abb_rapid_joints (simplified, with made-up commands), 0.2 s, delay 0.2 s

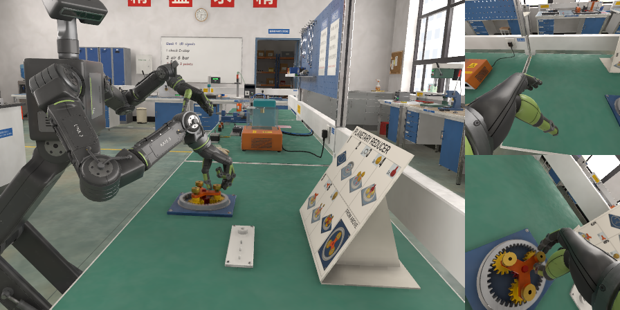R joints 32 39 -34 114 37 -81 26, 487 -177 68, 0 0 -100, 95 31 -1, 30, tips 15 24 124, 23 69 125, 6 69 126, -9 40 64, -22 40 58. L joints 22 69 0 127 74 -73 62, 437 273 254, 12 -53 -84, -98 -22 -1, 96, tips 15 12 123, 21 -106 124, 4 -106 125, -13 -107 122, -28 -104 102. Torso joints 403. Base. Camera 399 -1332 399, 11 97 -20, 99 -11 2
T_ROB_R: MoveAbsJ [32.4,38.6,-34.0,114.3,37.2,-81.0,25.6], v10, fine, tool0;
T_ROB_R: g_MoveTo 30.0;
T_ROB_R: Set_thumb [15.3,24.2,124.0];
T_ROB_R: Set_index [23.4,69.1,125.4];
T_ROB_R: Set_middle [6.5,69.4,125.5];
T_ROB_R: Set_ring [-9.4,39.7,64.3];
T_ROB_R: Set_little [-21.7,39.9,58.4];
T_ROB_L: MoveAbsJ [22.0,69.0,0.0,127.0,74.1,-73.2,62.5], v10, fine, tool0;
T_ROB_L: g_MoveTo 96.0;
T_ROB_L: Set_thumb [15.0,12.0,123.1];
T_ROB_L: Set_index [21.1,-105.6,124.2];
T_ROB_L: Set_middle [4.0,-106.2,125.3];
T_ROB_L: Set_ring [-12.6,-106.9,121.5];
T_ROB_L: Set_little [-28.1,-104.4,102.2];
Set_torso [403.4];
Set_base [0.0,0.0,0.0];

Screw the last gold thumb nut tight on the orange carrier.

T_ROB_R: MoveAbsJ [41.8,41.8,-37.3,96.1,77.8,-75.9,-34.8], v400, fine, tool0;
T_ROB_R: g_MoveTo 29.7;
T_ROB_R: Set_thumb [15.2,23.8,124.0];
T_ROB_R: Set_index [23.4,69.0,125.3];
T_ROB_R: Set_middle [6.4,69.8,125.3];
T_ROB_R: Set_ring [-9.9,39.8,65.2];
T_ROB_R: Set_little [-21.2,39.4,59.2];
T_ROB_L: MoveAbsJ [22.1,69.0,-0.2,126.9,74.1,-73.2,62.4], v10, fine, tool0;
Set_base [-0.1,0.1,0.0];
